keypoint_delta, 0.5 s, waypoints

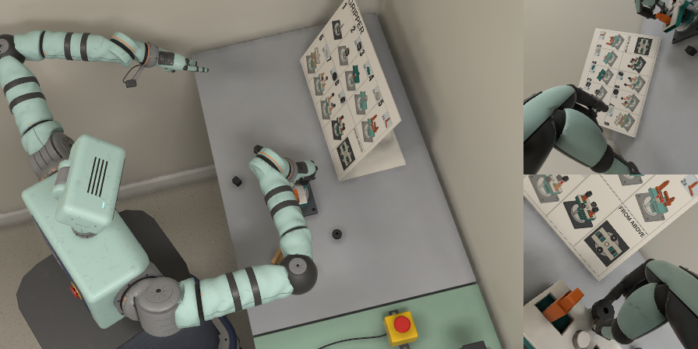R -13 1748 844, -1 100 1, 94 1 33, 9, tips 10 23 104, 13 54 105, 6 36 54. L -310 1615 1116, 32 89 33, -94 26 22, 61, tips 13 11 103, 13 -89 104, 5 -37 63. Base. Camera 1838, -6 89 44, 100 7 0

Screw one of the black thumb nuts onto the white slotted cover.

R500499501495501510507501488t500498500i500502500m500500501 L500500500505499500496501502t500500500i500500500m500500500 B500500500
